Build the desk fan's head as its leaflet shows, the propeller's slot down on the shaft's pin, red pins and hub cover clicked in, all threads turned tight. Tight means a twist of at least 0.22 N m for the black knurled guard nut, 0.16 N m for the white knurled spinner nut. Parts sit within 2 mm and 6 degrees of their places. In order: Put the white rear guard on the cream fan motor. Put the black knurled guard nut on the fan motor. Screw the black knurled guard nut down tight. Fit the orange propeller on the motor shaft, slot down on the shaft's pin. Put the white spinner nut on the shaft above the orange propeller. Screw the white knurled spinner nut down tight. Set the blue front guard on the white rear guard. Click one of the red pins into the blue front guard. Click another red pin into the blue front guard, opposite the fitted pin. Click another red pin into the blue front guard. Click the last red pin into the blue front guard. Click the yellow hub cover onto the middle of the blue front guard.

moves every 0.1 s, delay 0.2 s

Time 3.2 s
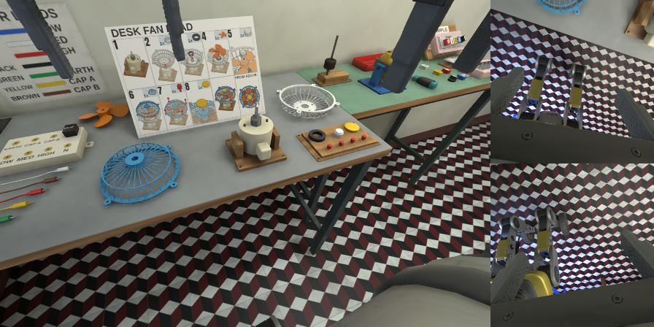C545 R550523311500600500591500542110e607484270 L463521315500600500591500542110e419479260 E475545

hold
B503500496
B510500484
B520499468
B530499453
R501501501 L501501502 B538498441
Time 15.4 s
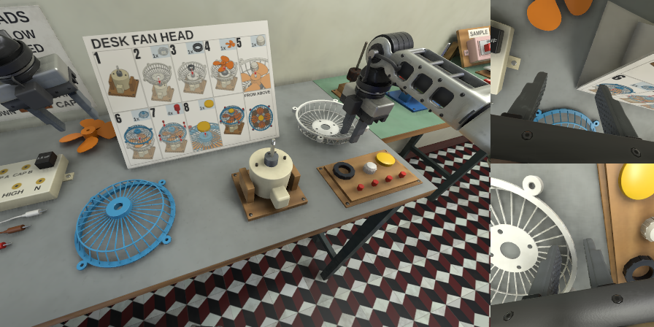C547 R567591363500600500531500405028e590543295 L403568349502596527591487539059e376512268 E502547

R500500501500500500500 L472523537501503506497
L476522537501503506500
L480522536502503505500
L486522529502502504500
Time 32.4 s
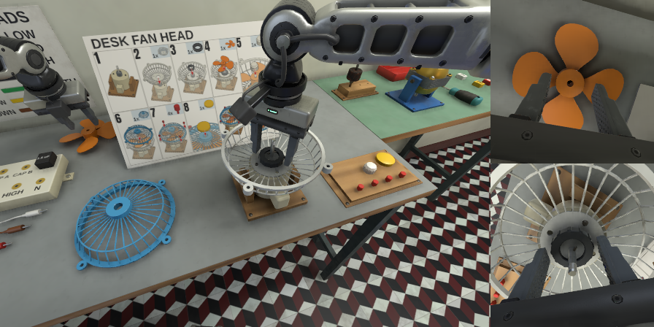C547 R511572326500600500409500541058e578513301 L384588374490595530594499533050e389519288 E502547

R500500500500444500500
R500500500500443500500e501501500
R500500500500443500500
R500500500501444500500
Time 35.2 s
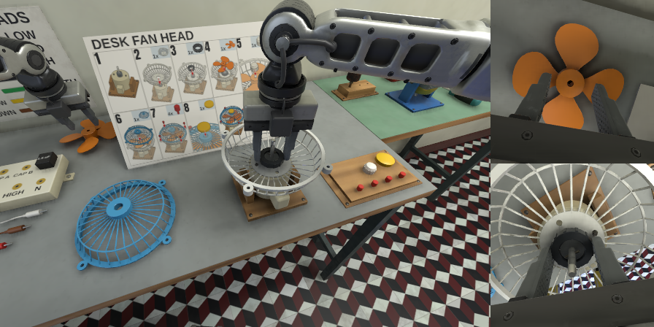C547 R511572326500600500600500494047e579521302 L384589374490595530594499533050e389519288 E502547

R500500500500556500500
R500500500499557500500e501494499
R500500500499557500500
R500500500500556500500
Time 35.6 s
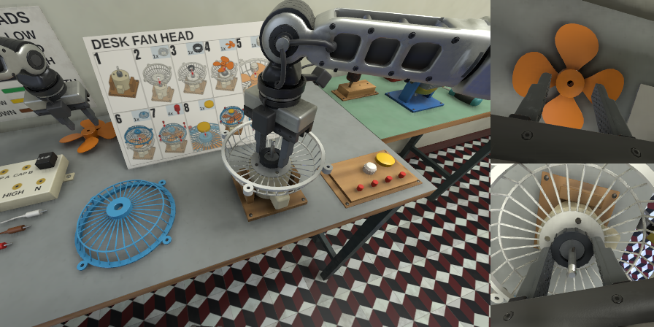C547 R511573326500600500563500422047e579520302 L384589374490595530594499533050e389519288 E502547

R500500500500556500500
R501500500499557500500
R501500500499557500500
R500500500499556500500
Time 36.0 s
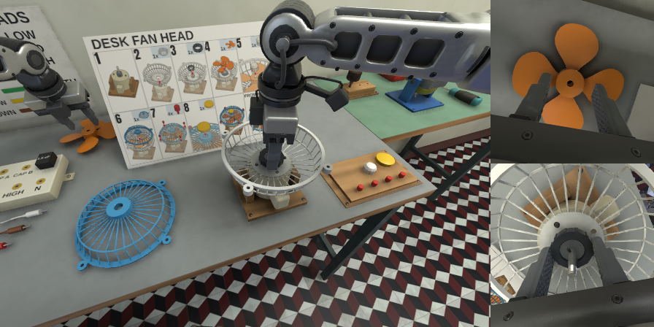C547 R511573326500600500475500403047e579518301 L384589374490595530594499533050e389519288 E502547

R500500500499556500500
R500500500499557500500e500494499
R500500500499557500500
R500500500500557501500
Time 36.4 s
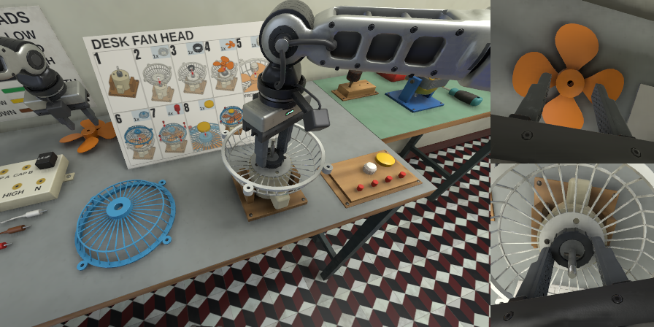C547 R511573326500600501418500443047e578517301 L384589374490595530594499533050e389519288 E502547

R500500500500556501500
R500500500500556501500
R500500500500557501500
R500500500500557501500
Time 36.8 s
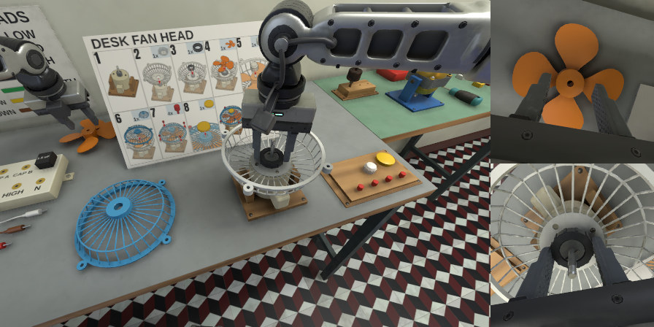C547 R511573326501600500405500532047e578514301 L384588374490595530594499533050e389519288 E502547

R500500500500556501500e500494499
R500500500500552501511
R500500500500534500500
hold
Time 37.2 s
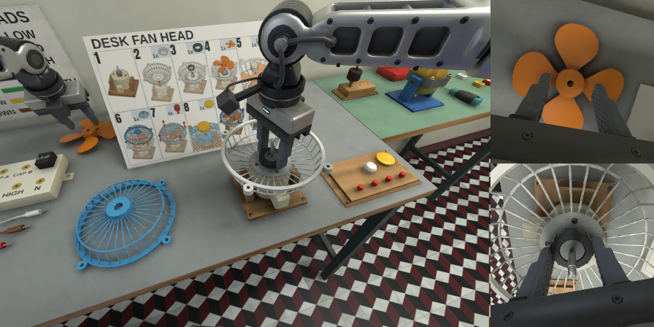C547 R511573326501600500459500591047e578512301 L384589374490595530594499533050e389519288 E502547

hold
hold
hold
R500500500500477501500
R500500500500454501500
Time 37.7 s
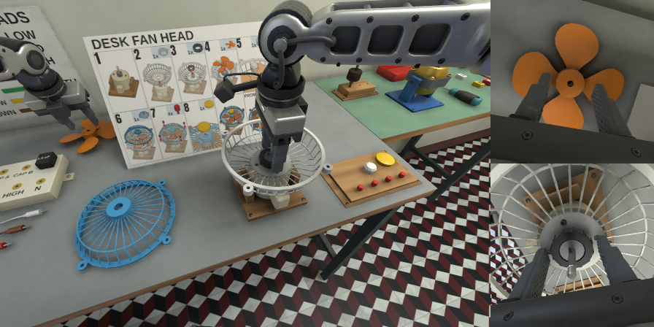C547 R511573326501600500479500598058e578512301 L384589374490595530594499533050e389519288 E502547

R500500500500445500500
R500500500500444500500
R500500500500443500500
R500501500500444500500
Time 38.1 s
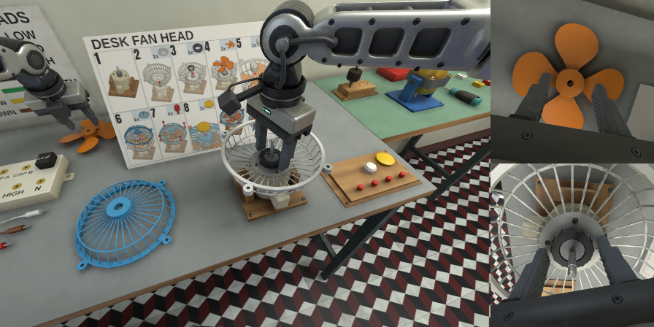C547 R511573326500600500425500567058e578514301 L384589374490595530594499533050e389519288 E502547

R500501500500444501500e501502500
R500500500500443501500
R500499500501443500500
R500500499501444500500
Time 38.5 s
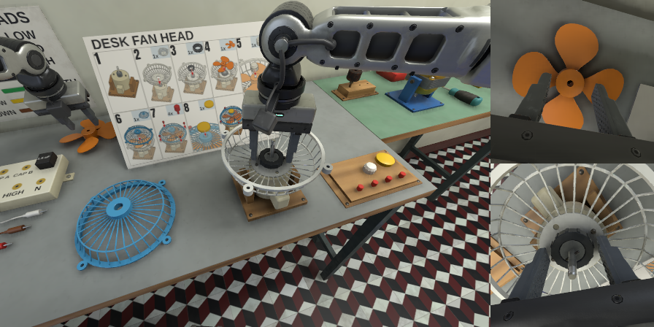C547 R511573326500600499401500490058e579516301 L384589374490595530594499533050e389519288 E502547

R500500500500444500500
R500500500500444500500
R499500500500443500500
R500500500500443500500
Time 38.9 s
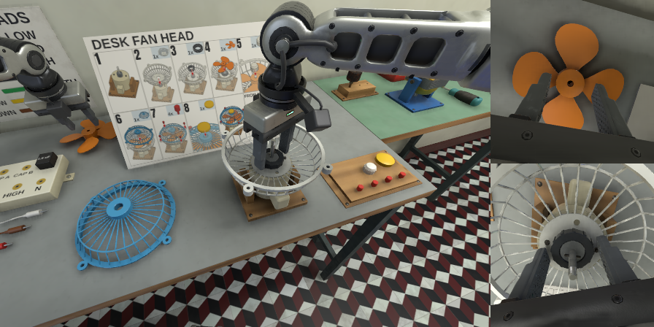C547 R511573326500600500432500427058e579517301 L384589374490595530594499533050e389519288 E502547

R500500500500444500500
R500500500500444500500
R500500500500444500500
R500501500500444500500e500501500
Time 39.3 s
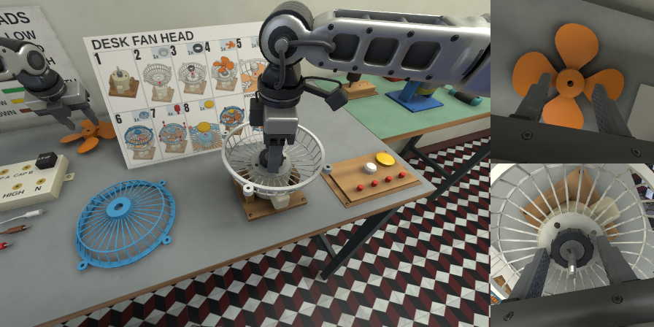C547 R511573326500600500518500402058e578520302 L384589374490595530594499533050e389519288 E502547

R500500500500444500500
R500500500500443500500
R500500500500443500500
R500500500500444500500
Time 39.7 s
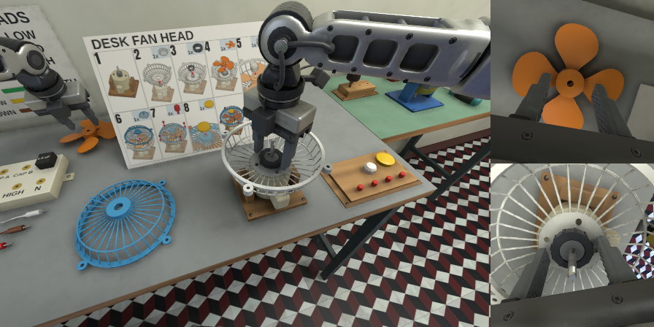C547 R511573326501600500579500438058e578520302 L384589374490595530594499533050e389519288 E502547

R500500500500444500500
R500500500500443500500
R500500500500443500500
R500500500500448500500e500499500
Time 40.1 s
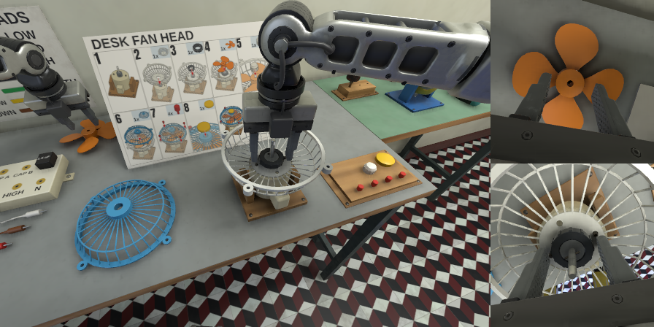C547 R511573326501600500599499516058e578521302 L384589374490595530594499533050e389519288 E502547

R500500500500467500500
R500500500500491500482
R500500500500521500500
R500500500500544500500
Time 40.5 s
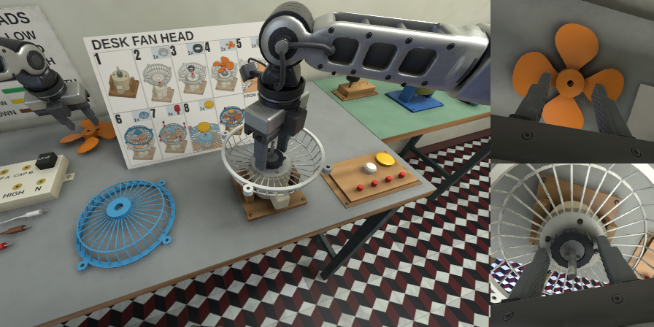C547 R511573326500600500565500576058e578522302 L384589374490595530594499533050e389519288 E502547

R500500500500554500500
R500500500500556500500
R500500500500557500500
R500500500500557500490
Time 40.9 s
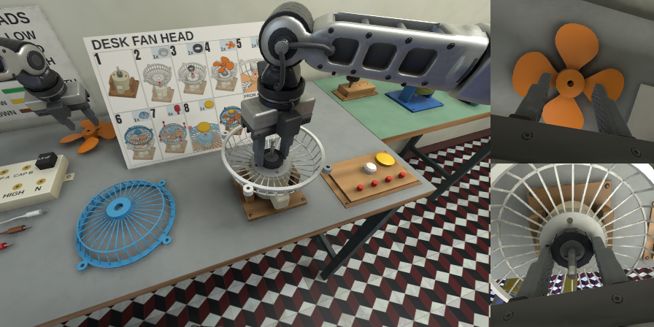C547 R511573326500600500597500525047e578522302 L384589374490595530594499533050e389519288 E502547

R500500500500557500500e501494499
R500500500500556500500
R500500500500556500500
R500500500500557500500
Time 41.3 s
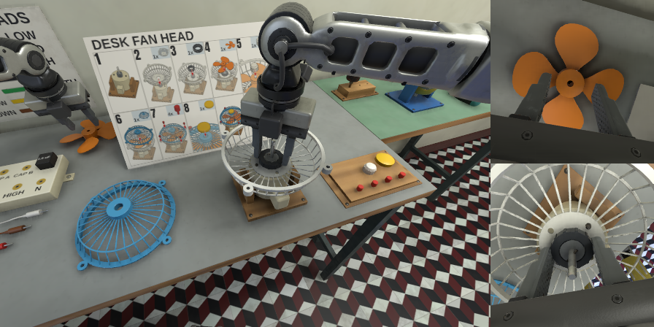C547 R511573326500600500583500445047e578519302 L384589374490595530594499533050e389519288 E502547

R500500500500557500500
R500500500500556500500
R500500500500556500500
R500500500500557500500
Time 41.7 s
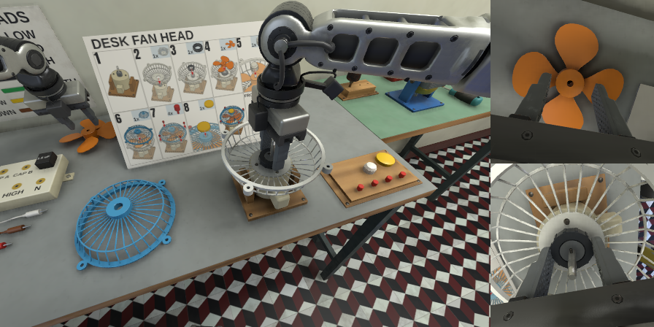C547 R511573326500600500516500401047e578519302 L384589374490595530594499533050e389519288 E502547

R500500500500557500500
R500500500500556500500e501494499
R500500500500556500500
R500500500500557500500
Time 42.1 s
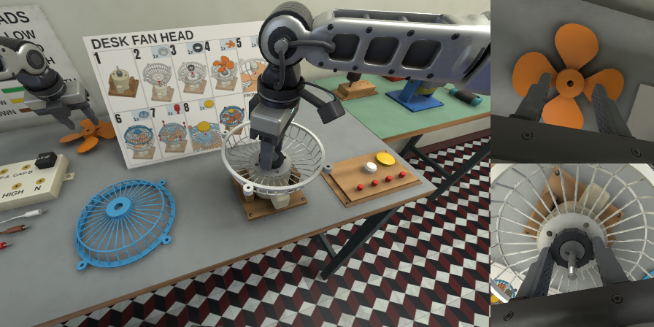C547 R511573326500600500447500415047e578518302 L384589374490595530594499533050e389519288 E502547

R500500500500557500500
R500500500500556500500
R500500500500556500500
R500500500500557500500e500494499
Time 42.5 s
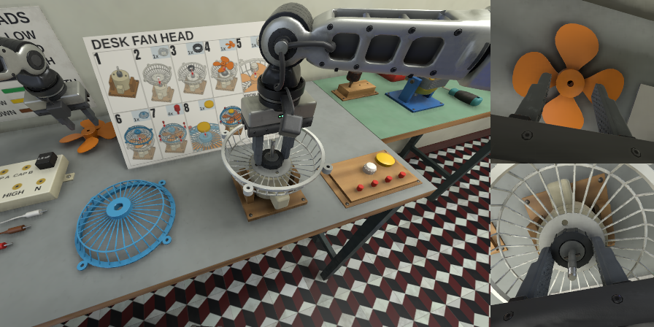C547 R511573326500600500400500492047e578516301 L384589374490595530594499533050e389519288 E502547

R500500500500557501500
R500500500500556501500
R500500500500556500500
R500500500500553500511
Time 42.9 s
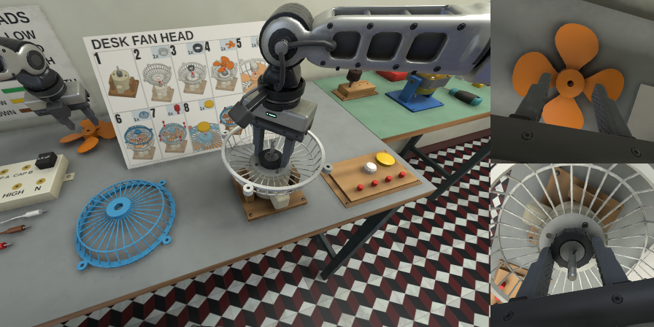C547 R511574326500600500420500560047e578514301 L384589374490595530594499533050e389519288 E502547

R500500500500534500500
R500500500500513500500
hold
hold
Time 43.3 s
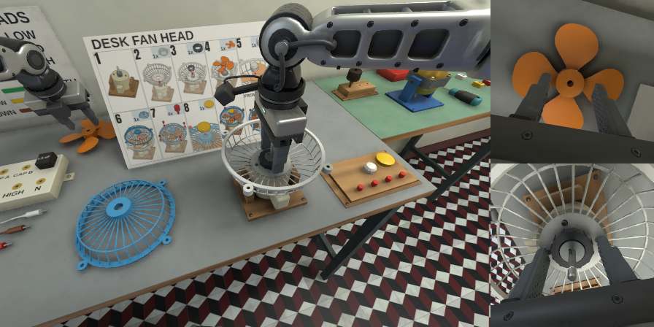C547 R511574326500600500477500597058e578513301 L384589374490595530594499533050e389519288 E502547

hold
R500500500500476500500
R500500500500452500500
R500500500500441500500e501503500
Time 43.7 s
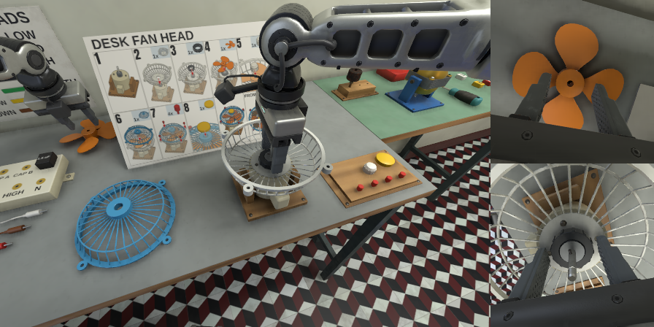C547 R511574326500600500467500594058e578513301 L384589374490595530594499533050e389519288 E502547

R500500500500441500500
R500500500500441500500
R500500500500441500500
R500500500500441500500
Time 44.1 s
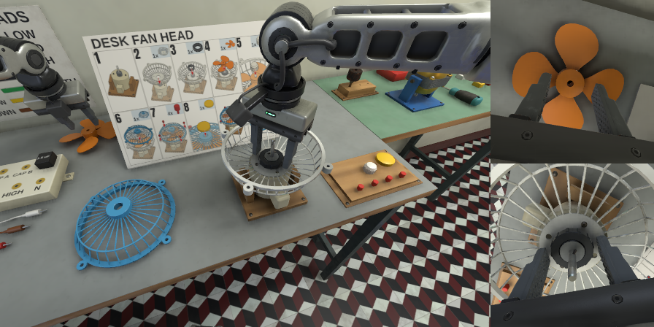C547 R511573326500600500407500536058e578515301 L384588374490595530594499533050e389519288 E502547

R500500500500441500500
R500500500500441500500
R500500500500441500500
R500500500500441500500e501502500
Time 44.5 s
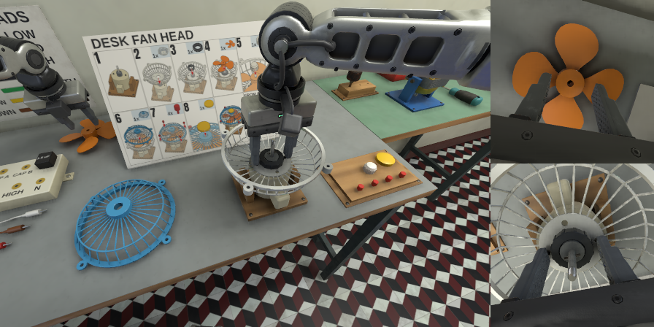C547 R511573326500600500412500453058e578517302 L384588374490595530594499533050e389519288 E502547

R500500500500440500500
R500500500500440500500
R500500500500441500500
R500500500500441500500
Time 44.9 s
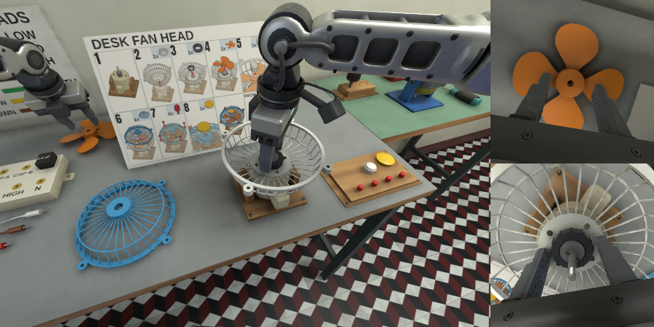C547 R511573326501600500480500402058e578519302 L384589374490595530594499533050e389519288 E502547

R500500500500441501500
R500501500500441500500e500500500
R501500500500441500500
R500500500500441500500
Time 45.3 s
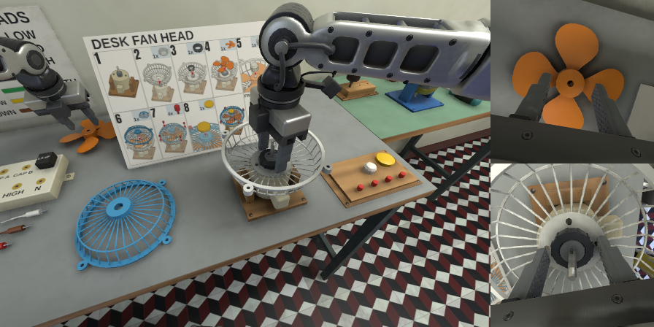C547 R511574326500600500552500415058e578520302 L384589374490595530594499533050e389519288 E502547

R500500500500445500500
R500500500500465500500
R500500500500490500482
R500500500500520500500
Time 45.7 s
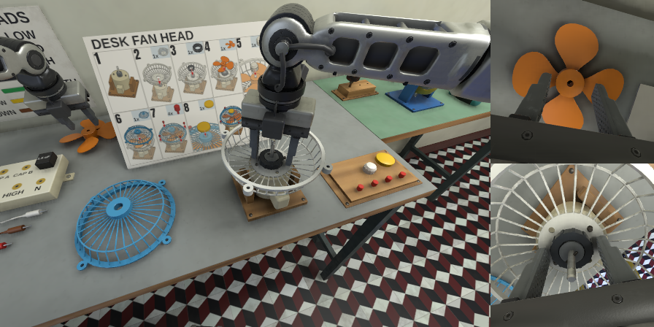C547 R511574326500600500598500482058e579521302 L384589374490595530594499533050e389519288 E502547

R500500500500543500500
R500500500500553500500
R500500500500555500500
R500500500500555500500e498493500
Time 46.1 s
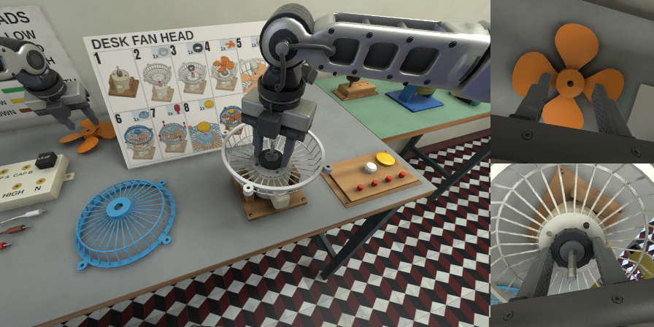C547 R511574326500600500584500445047e579521302 L384589374490595530594499533050e389519288 E502547

R500500500499555500490
R500500500499556500500
R500500500499556500500
R500500500499555500500
